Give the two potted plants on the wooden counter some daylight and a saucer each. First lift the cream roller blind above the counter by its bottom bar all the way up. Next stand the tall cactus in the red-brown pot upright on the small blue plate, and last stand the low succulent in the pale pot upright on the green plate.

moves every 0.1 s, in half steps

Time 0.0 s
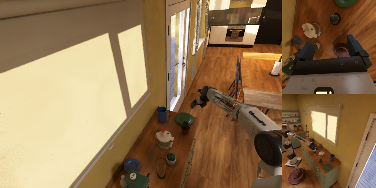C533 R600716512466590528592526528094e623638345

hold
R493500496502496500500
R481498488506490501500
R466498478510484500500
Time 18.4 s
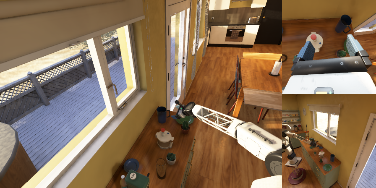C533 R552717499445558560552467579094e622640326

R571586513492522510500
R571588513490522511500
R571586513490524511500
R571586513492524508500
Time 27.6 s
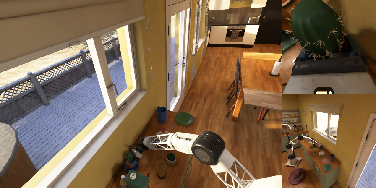C533 R443792440429551452444501583089e568673375

hold
hold
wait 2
R502500500
R502504500
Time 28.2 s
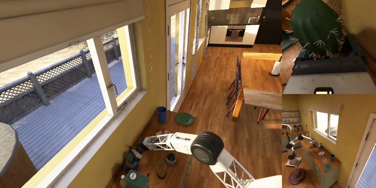C533 R443793440429551452444501583089e567673376

R502508500
R500510500
R500510500
R500510500
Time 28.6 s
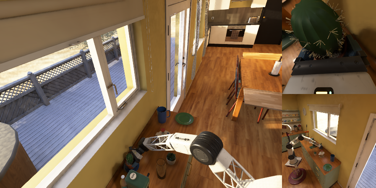C533 R443796440429551452444501583089e566674377

R502510501
R502510501
R500510500
R500510500
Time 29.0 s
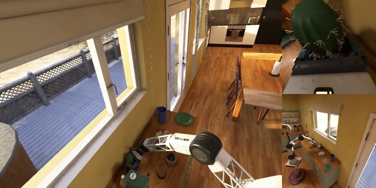C533 R444798440429551452444501583089e566675377

R500498500
hold
hold
hold
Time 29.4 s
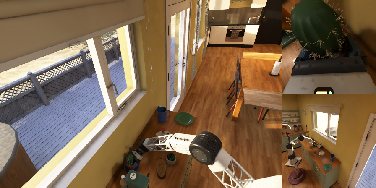C533 R443798440429551452444501583089e566675377

hold
hold
R500500500500500500510
hold
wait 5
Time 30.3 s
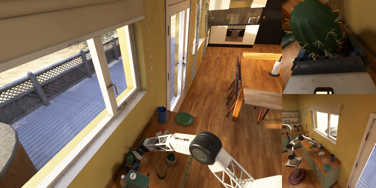C533 R443798440429551452444501583094e566675377

R510494508
R525484517
R535474524
R542470527
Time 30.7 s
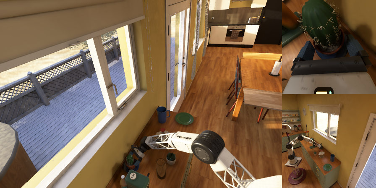C533 R449794444429551452444501583094e569673377

R551460533
R559450539
R550432535500504500500
R533412527502508500500
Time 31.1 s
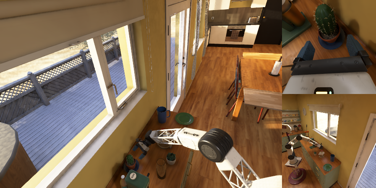C533 R460781451428551453446501584094e577668376

R518396514501512498500
R510396508500516498500
R519406512500524498500
R537426518499532496500
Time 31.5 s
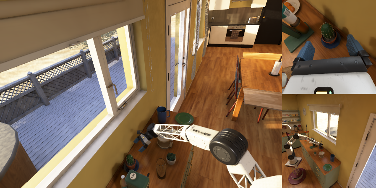C533 R464761454423553465459501591094e587659366

R551452523501536494500
R558478525501536494500
R567494521501538496500
R574500515501538496500
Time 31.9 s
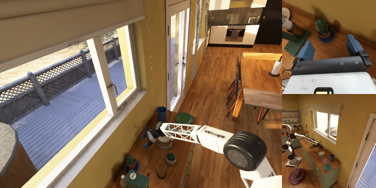C533 R477756458418555487486502599094e598653355

R581504505499538496500
R592504496499538494500
R599502484501536494500
R603502475501534494500
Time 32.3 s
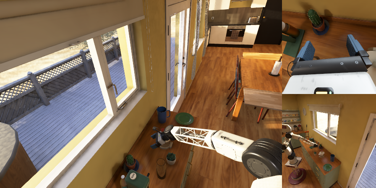C533 R498757457419558509513503599094e610650341

R603502466501532496500
R602502461501530496500
R603502456501528496500
R602502454499526496500e558502401
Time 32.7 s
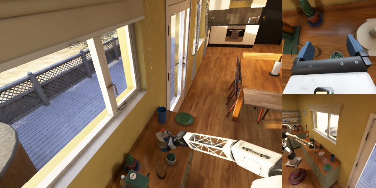C533 R520757448425560527535502594094e623647321

R601506457499526496500
R597512458501526494500
R587532462501526494500
R574550467499524496500
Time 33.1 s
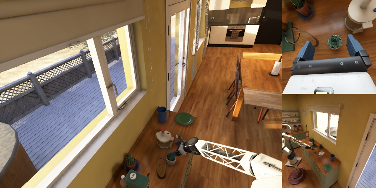C533 R540762440433562541553501585094e633649302

R553568475500518498500
R535578485500514498500
R519584493499510496500
R507580496501508498500
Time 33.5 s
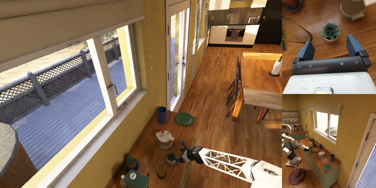C533 R546779437438564546560500580094e634654299

R501566498501506498500
R502548500500504500500
R502528500500502500500
R500510500
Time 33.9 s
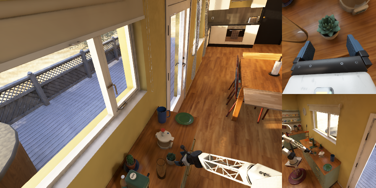C533 R547787437440563548563500578094e633661301

hold
hold
hold
R492510508
R481522515
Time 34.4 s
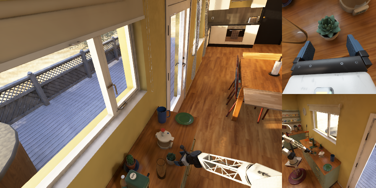C533 R545789438440564548563500578094e633661302

R474530519
R472530521
R472530521
R474528521
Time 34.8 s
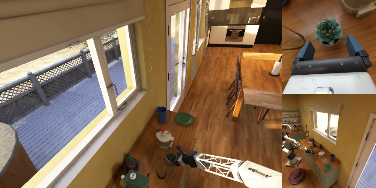C533 R539795442440564548563500578094e629666310

R478524518
R480522517
R481520515
R482516513
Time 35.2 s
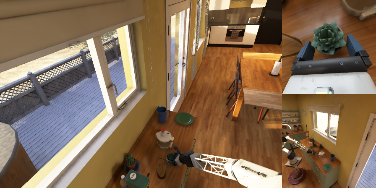C533 R535800446440564548563500578094e626669316

R486514512
R490512509
R495508505
hold
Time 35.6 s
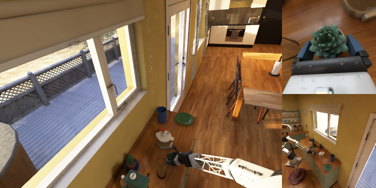C533 R533802448440564548563500578094e624672319

R500500500
R500500500500500500460
R500500500500500500460
R500500500500500500460
hold
R500500500500500500460
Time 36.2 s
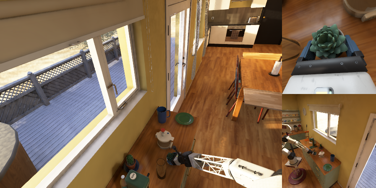C533 R533802447440563548563500578081e624672319

R500500500500500500490
R500500500500500500490
R500500500500500500490
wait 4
R500480500
R500458500500502500500
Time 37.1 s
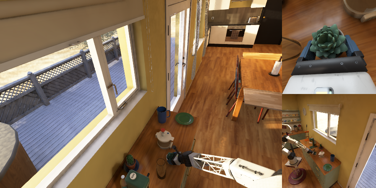C533 R533800447440563549563500578081e625671318

R499432502
R500414502500504500500
R506398509500504500500
R514396517500506500500
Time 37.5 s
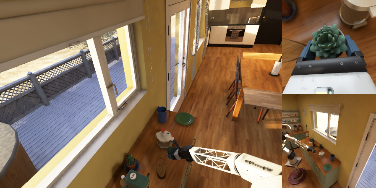C533 R534781449441564550565500576081e626658315

R529404534500508500500
R543418551500510500500
R557442566500512500500
R568464576500512500500
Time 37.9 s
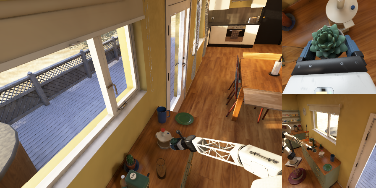C533 R544766460446564554571500571081e626647315

R573486581500512500500
R572500583500512500500e484510537
R569506588500512500500e485514547
R566508591502512500500e483510558
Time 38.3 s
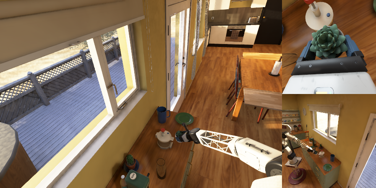C533 R559766478450564558576500565081e623647323

R560510594502512500500
R554508596500512500500
R549508599500510500500
R546508602502510500500
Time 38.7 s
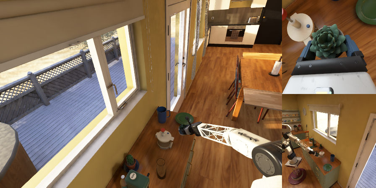C533 R571768499455564562581500559081e620648339

R542508603502510500500
R540506603500510500500
R538506604500510500500
R532506605502510501500
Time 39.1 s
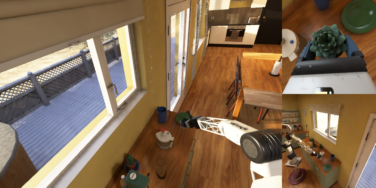C533 R579770521459564565585500553081e618651357

R531506608502508500500
R531506608502508500500
R528506606502508500500
R528506606500510500500
